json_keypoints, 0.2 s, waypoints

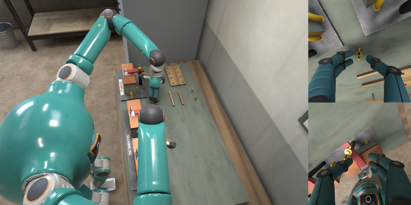R 379 -91 164, -1 1 -100, -42 -91 -1, 36, tips 0 -25 145, 12 29 146, -12 29 147. L 438 261 62, -2 -5 -100, 38 93 -6, 30, tips 0 24 145, 12 -23 147, -12 -23 147. Base. Camera 351 -397 854, 8 61 -79, 99 -11 1
{"right": {"points": [380.2, -92.7, 284.0, 391.3, -65.6, 164.3, 367.3, -116.7, 163.8], "thumb": [0.0, -24.7, 144.6], "index": [11.5, 28.6, 146.3], "middle": [-11.5, 29.0, 146.6]}, "left": {"points": [441.0, 267.1, 181.4, 447.8, 284.0, 60.2, 429.1, 237.9, 63.0], "thumb": [0.0, 24.0, 145.5], "index": [11.5, -22.7, 146.7], "middle": [-11.5, -23.0, 146.6]}, "base": [0.0, 0.0, 0.000]}

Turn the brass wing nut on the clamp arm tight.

{"right": {"points": [396.1, -82.8, 283.0, 408.2, -54.6, 162.9, 381.5, -110.5, 163.1], "thumb": [0.0, -30.3, 145.6], "index": [11.5, 28.5, 146.2], "middle": [-11.5, 28.6, 146.5]}, "left": {"points": [441.2, 267.2, 181.3, 448.3, 284.1, 60.1, 428.9, 238.1, 62.8], "thumb": [0.0, 24.3, 145.4], "index": [11.5, -23.3, 146.7], "middle": [-11.5, -23.2, 146.5]}, "base": [0.1, -0.1, 0.000]}
